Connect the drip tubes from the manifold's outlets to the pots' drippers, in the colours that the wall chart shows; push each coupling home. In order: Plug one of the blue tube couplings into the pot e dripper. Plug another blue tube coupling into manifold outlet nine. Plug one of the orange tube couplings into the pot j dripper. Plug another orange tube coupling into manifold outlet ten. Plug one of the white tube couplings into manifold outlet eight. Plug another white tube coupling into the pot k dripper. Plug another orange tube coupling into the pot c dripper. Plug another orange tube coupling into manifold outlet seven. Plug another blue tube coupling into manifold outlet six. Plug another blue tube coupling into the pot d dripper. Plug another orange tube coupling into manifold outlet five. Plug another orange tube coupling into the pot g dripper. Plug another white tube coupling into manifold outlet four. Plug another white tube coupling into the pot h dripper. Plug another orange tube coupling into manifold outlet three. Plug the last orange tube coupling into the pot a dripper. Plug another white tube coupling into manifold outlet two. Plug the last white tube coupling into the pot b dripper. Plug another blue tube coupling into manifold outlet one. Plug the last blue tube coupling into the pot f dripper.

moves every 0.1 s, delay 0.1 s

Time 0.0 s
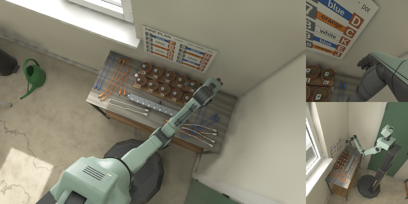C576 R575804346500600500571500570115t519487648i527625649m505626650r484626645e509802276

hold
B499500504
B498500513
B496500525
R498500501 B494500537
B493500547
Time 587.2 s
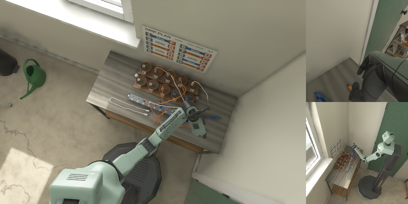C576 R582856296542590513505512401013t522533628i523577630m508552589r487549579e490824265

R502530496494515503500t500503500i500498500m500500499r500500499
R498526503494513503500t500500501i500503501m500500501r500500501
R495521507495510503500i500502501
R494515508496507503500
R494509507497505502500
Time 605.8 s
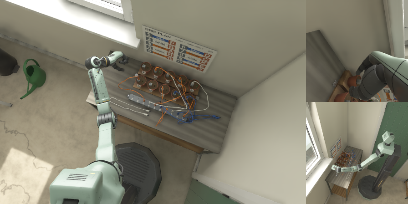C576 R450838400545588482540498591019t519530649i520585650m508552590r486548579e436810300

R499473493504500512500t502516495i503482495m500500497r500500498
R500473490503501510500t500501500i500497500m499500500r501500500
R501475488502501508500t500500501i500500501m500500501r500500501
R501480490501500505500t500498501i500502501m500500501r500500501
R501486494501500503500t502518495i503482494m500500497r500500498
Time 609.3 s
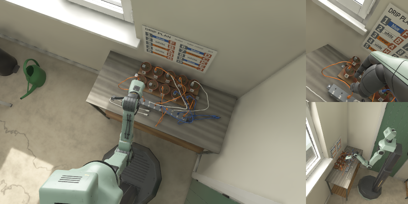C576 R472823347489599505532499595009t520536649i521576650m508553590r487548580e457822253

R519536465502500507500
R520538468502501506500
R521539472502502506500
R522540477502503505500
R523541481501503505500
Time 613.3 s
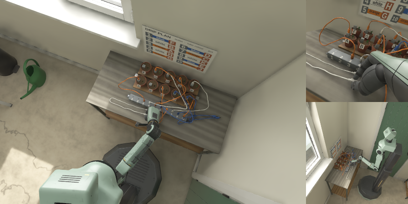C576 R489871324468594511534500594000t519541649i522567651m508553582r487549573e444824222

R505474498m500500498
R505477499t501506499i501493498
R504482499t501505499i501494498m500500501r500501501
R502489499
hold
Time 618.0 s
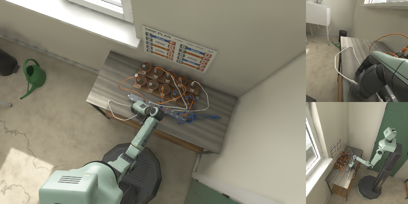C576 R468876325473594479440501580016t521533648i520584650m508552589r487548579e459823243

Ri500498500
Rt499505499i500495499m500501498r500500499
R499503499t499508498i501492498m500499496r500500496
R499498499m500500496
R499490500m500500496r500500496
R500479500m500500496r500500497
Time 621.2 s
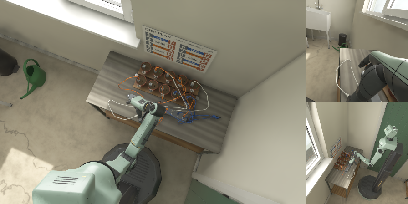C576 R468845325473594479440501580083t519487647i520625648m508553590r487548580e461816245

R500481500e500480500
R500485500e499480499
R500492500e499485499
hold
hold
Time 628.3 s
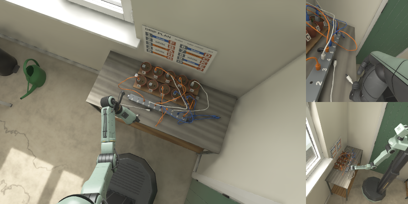C576 R465867321510598517570505429013t522534629i523579630m508553590r487548580e439799245

R498505498500516496500
R499505499500515497500
R499504499500513498500
R500503499499509498500
R500502499499506499500
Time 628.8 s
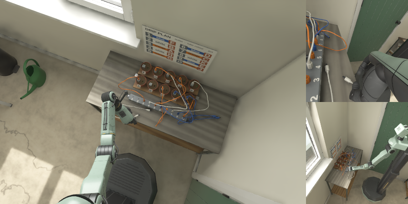C576 R464870320522597512546501411013t522534629i523579630m508553590r487548580e439794255

R500500499500503500500
R500500500500501500500
hold
hold
R504505501500501500500
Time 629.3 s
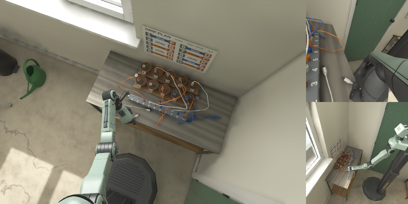C576 R464870320524597510540500408013t522534629i523579630m508553590r487548580e439792258

R508510503500502500500
R510514505501502500500
R509517505501503500500
R506517502
R502515501
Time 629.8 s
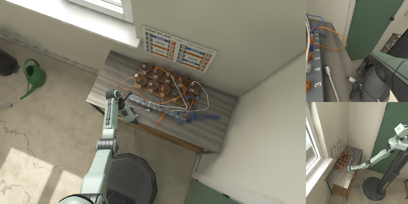C576 R468877321524597510537500407013t522534629i523579630m508553590r487548580e440789264

R500512500
R500508500
hold
hold
Rt500502501i500497501
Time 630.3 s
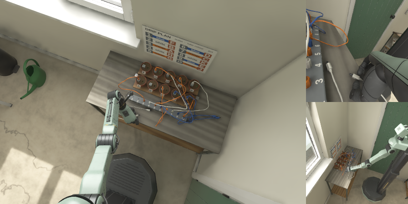C576 R469882322524596510536500407011t522535628i523579630m508553590r487548580e441785269

R500503499t500504501i500496501
Ri500496501
Ri500495500
Ri501495500
Rt500502500i501495500
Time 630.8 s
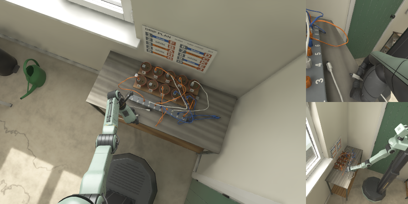C576 R469882322524596510536501407005t523538628i524573630m508553590r487548580e441785268

Ri501496500
Rt499502501i500496501
Rt499498501i499501501
Rt500501500i500498499m500500498r500500498
Rt501505498i501495497m500499496r500500496
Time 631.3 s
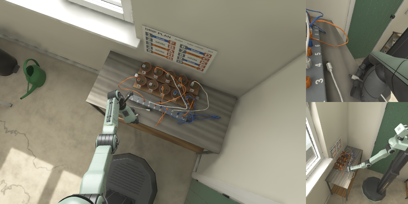C576 R469882322524596510536500407002t522540628i524569630m508553590r487548580e441785269

Rt501508497i502492496
R500500499m500500496r500500496
R500494499t500509497i501492497m500500496r500500497
R500485500t500507498i500494498m500500496r500500497
R500478500t501504499i500496499m500500496r500500497
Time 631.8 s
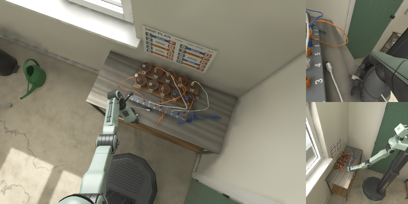C576 R469881321524597510536500407000t522541627i525567630m508552584r487548575e441786267

R500477499m500500496r500501497
R500480500m500500496r500501497
R500487500t501506498i501494497m500500496r500501497
Rt501507497i501493496m500501497r500501497
Rt501506498i501494497
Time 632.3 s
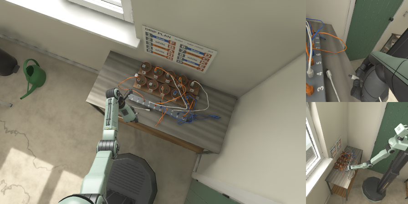C576 R469870322524597510537501407000t522541628i524568631m508552578r487549570e441791261

Rt501503499i501497498m500502499r500502498
hold
R501496502501499499500
R502491505503498497500t500503499
R503485508505496495500
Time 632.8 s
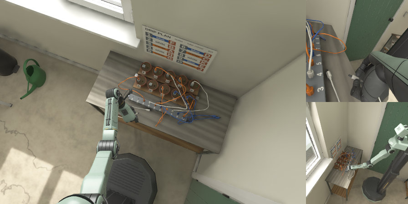C576 R469869322525596510537501407001t523541628i525568630m508554576r487552567e441791261

R505478510508495492500
R506470512509494490500t500504498i500496498
R506465513510493489500t501505498i501495498
R506460513510493488500t501506497i501494497
R506457512510494487500t501507497i501493496
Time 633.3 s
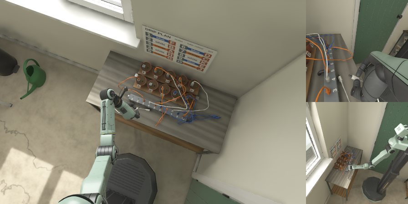C576 R472855329536589527547508412001t522541628i525568630m508554576r487552567e438795253

R506455511510495487500t501508497i501493496
R507453511509495488500i501492496
R508452509508495488500
R508452508507496488500t502509496i502491496
R509452507507497489500
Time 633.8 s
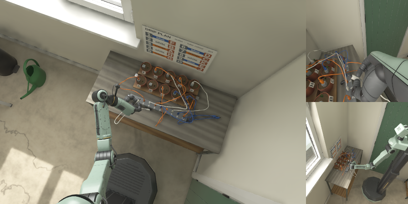C576 R476829335550573546558511420000t522541628i525567630m508554576r487552567e437798247

R509452506506498489500
R510451505505499489500
R511451504505499490500
R511451503504500490500
R511451502503500491500
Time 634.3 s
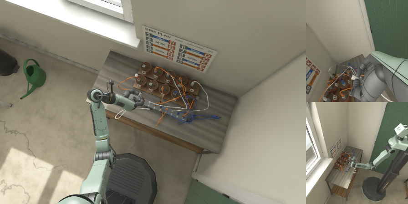C576 R482802339560557555564507423000t523541628i525567631m508554576r487552567e436797248

R511451502502500491500
R512451502502501491500
R511450502502501492500
R511450502501501493500
R510450502500501493500
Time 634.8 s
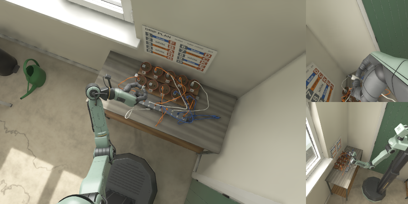C576 R488774340568546557564501423000t523541628i525567631m508554576r487552567e436794255

R509450501500501493500
R508450501499502493500
R507450501498502494500
R505451501497502494500
R503453501496503494500t502508497i501492496
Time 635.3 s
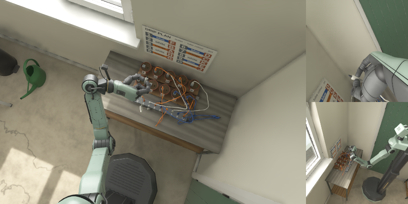C576 R493743340575538554561491422000t523541628i525567631m508554576r487552567e436785269

R500459500496503494500t502509497
R498468500496503495500t502508497
R498479501497502496500t501509496i501491495
Rt501508497i501492496
R500498500t501505498i501495497
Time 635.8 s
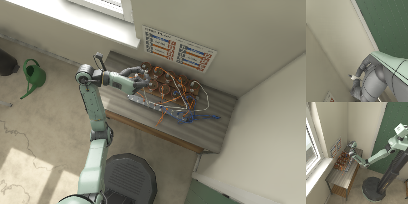C576 R493726340580536548557480420000t523541628i525567631m508554576r487552567e435778277

Rt501504499i501496498
hold
hold
hold
hold
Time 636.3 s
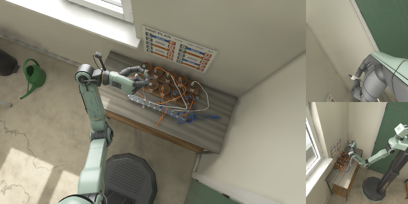C576 R493725340580535548556480420001t523541629i525568631m508554576r487552567e435778277

hold
hold
hold
hold
hold
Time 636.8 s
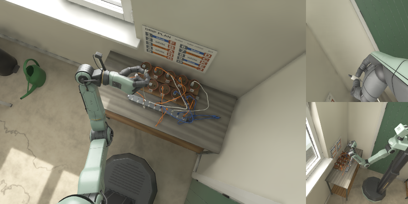C576 R493725340580535548556480420001t523541629i525568631m508554576r487552567e435778277

hold
hold
hold
hold
hold
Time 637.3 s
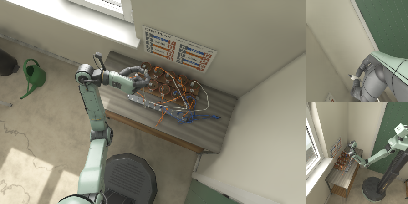C576 R493725340580535548556480420001t523541629i525568631m508554576r487552567e435778277

hold
hold
hold
hold
hold
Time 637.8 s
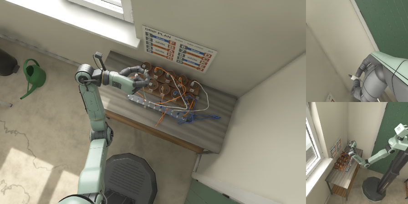C576 R493725340580535548556480420001t523541629i525568631m508554576r487552567e435778277

hold
R501488498496503498500
R502476495491505496500
R503473493488505495500
R505477492487505496500
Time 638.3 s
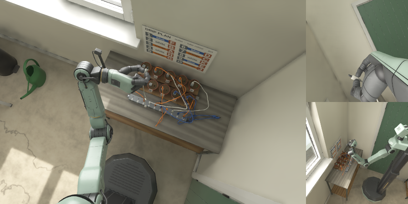C576 R494717338585536539551468420001t523541629i525568631m508554576r487552567e435774281

R509485491487505496500t501506497i501494497
R512493489488503496500t501507497
R515501486490502496500t501506497
R519505484492501496500t501505498i501495497
R523507482493501497500t501504498
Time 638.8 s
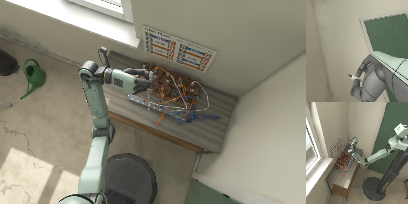C576 R500714331589537527544450426001t523541628i525568631m508554576r487552567e437775280

R526506480493500497500t501505498
R531506479494500497500t501504498
R535506479494501497500t501505498
R540504479494501497500t501506497i501494497
R544503480494501497500t501507497
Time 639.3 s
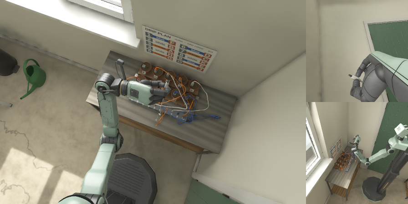C576 R517717320591536522541438433001t523541629i525567631m508554576r487552567e446783271

R548503482494501497500t501508497i501493496
R551503484494501497500t501509497i501492496
R552502485493502497500t501510496i501491495
R552502487493502497500t501509496
R549503490493501498500
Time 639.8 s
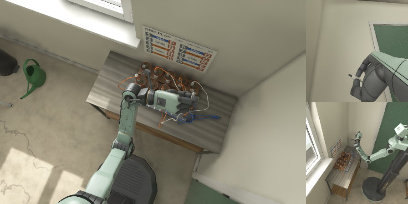C576 R545718310593534515535428440000t523542628i525567631m508554576r487552567e460787263

R546504492493501498500
R542505493493501498500
R537507494493501498500
R531511496492500498500
R525515497491499498500
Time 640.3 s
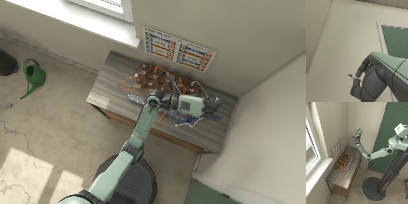C576 R570722306594532508532418452000t523542628i525567631m508554576r487552567e472788257

R520521498491499498500
R516527499490498499500t501507497i502492496
R511533499489498499500t500504498i501495497
R506537498489498499500i501496498
R499538499489497499500
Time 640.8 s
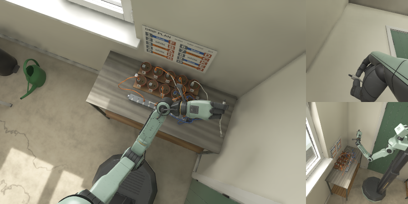C576 R578736305595531504531411468001t523541628i525568631m508554576r487552567e472792250

R492536498490497499500
R482532498491498499500
R474529498491498499500
R468527497492498499500
R467523497493499499500i501495497
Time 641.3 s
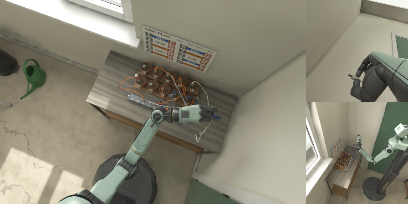C576 R569755304595530503530406486000t523541628i525567631m508554576r487552567e463799237

R479513498495500499500t501506498i501494497
Rt501507497i501493496
R501501500500500500500t501508497i501492496
Rt501505498i501495498
R500500500t500504498i501496498
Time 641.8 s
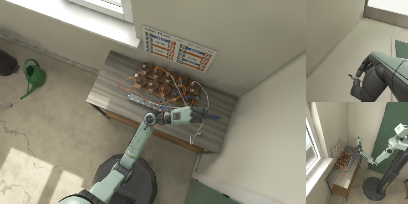C576 R562760303596529502529405492000t523542628i525567631m508554576r487552567e457802231

hold
hold
hold
R482511499496499499500
R463521497492498499500
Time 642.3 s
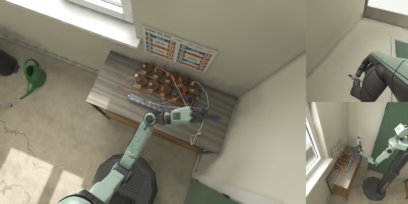C576 R561760303596529502529404492000t523541628i525567631m508554576r487552567e457802231

R455526495491498498500i501495497
R455528495490498498500t501506498i501494497
R458532497489497498500t501507497i501493496
R461534498488496499500t501508497i501492496
R463536499487496499500t501509496
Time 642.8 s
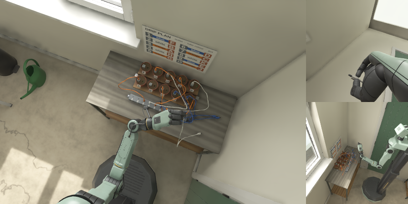C576 R537776301597526502525404513000t523542628i525567630m508554576r487552567e445806215

R463537501486495498500i502491495
R463538503486495499500
R465539505485494499500
R468540508484494499500
R469540510484494499500
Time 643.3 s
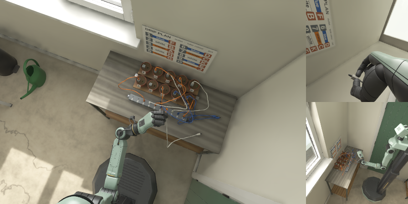C576 R516798303597524505519412543000t523542628i525567631m508554576r487552567e440806199

R470539513483493499500
R472538515483493499500
R473537517483493499500
R474536519483492499500
R476535521484492499500
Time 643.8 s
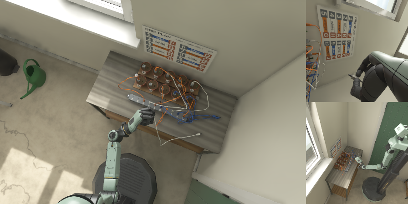C576 R501817311597522509511428568000t523542628i525567631m508554576r487552567e441806197

R476534522484493499500
R476533522484493498500
R476532523483492498500
R477531524484492499500
R477530524484491499500
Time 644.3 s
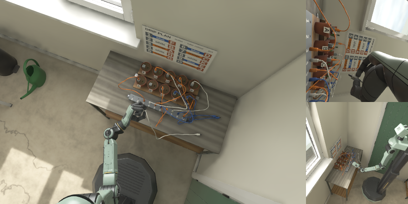C576 R488836323596522515497452588000t523542628i525567631m508554576r487552567e442806204

R477530525484491499500
R478529525484492499500
R479528525484492499500
R480526525485492499500
R484522524487493500500
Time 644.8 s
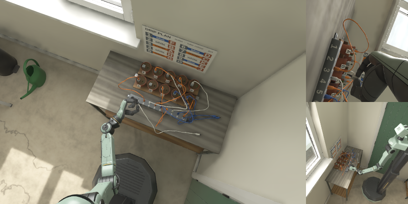C576 R476852338595523523482481596000t523542628i525567631m508554576r487552567e440806215

R490518522490494500500
R499513519494496500500
R505507516497498501500
R507503514
R507502512
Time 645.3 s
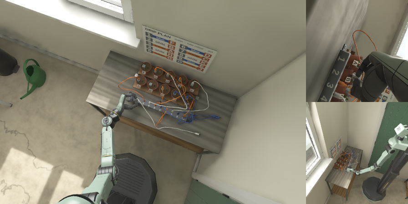C576 R473860349593526526475494597000t523542628i525567631m508554576r487552567e439804227

R506502509t500506498i501494497
R504501506t500503499i500496498
R502500503t499504499i500495498
hold
Rt500505498
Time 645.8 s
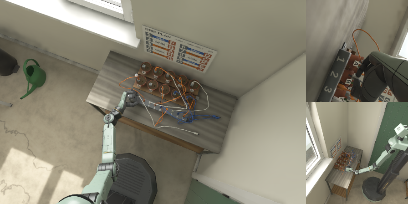C576 R476860352593526526475494597000t522541629i524567631m508554576r487552567e439803232

hold
hold
hold
hold
hold
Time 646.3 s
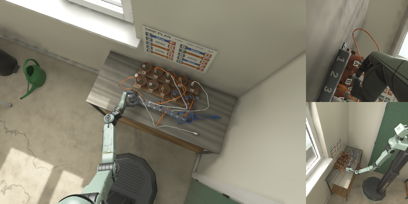C576 R476860352593526526474494596000t522541629i524567631m508554576r487552567e439803232

hold
R499505499499500499500
R498509499498499498500
R499510500498499498500
R499509500
R500508500
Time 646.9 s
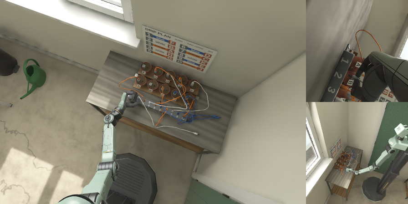C576 R475863352593525527473496596000t522541629i524567631m508554576r487552567e439803234

R500507500
hold
Ri501494497
Rt501507497i501493496
Ri501492496
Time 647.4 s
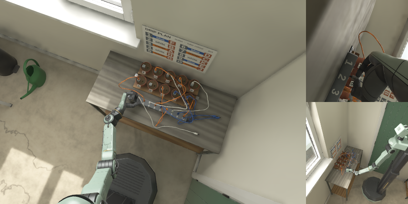C576 R475866352593524526474496596000t522541629i524567631m508554576r487552567e439802236

Rt501511495i502489494m500499501r500500501
Rt503518491i504483490m500499502r500499502
Rt504526485i505476483
Rm500501500r499500500
R500502500t504526484i506475482r500501499
R500504500m500500499
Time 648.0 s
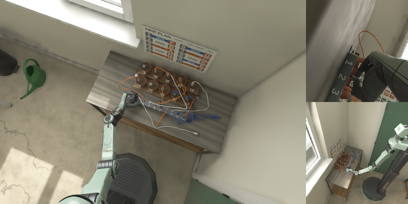C576 R475866352593525526474497596000t522542629i525567632m508554577r486551569e439802236

R500506499m500500499
R501508499
R501510498
R501513498
R501515497499500500500
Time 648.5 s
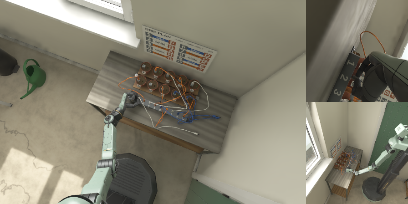C576 R475867352593524527473496596000t520543629i524567632m508554576r487552568e438801238

R502514497
hold
hold
R501506499
R500503500t505519489i504480487
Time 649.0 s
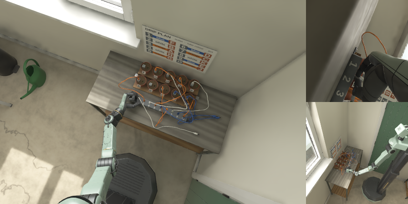C576 R475869352593524527473496596000t519543628i524567632m508554576r487552568e438801239

R500503501t502507497i502493496
Rt499500500i500501500
R500503500t499500500
Rt500499500i499501500
Rt501499500i499501500
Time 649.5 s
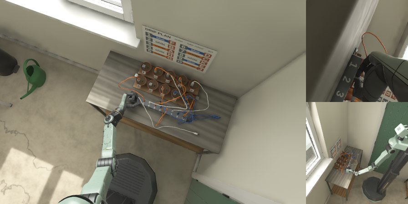C576 R475869352593524526473497596000t518542629i525568632m508554576r487552568e438801239

Rt501497500i499503500
Rt502493500i499509499m500499504r500499503
Rt503492501m500500507r500499506
Rt503496500i500504499m500500507r500499506
R499500500i500501500m500500507r500499506
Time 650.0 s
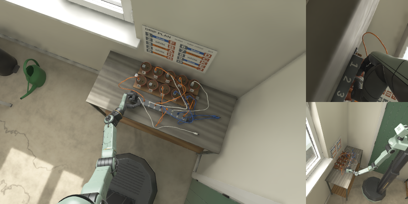C576 R475869352593524526474497596010t520535629i523576631m508553580r487551571e438801239

R495498499t501500500i500502500m500499506r500498505
R491494497m500499505r500498505
R487489496
R485485495
R486485496m500500501
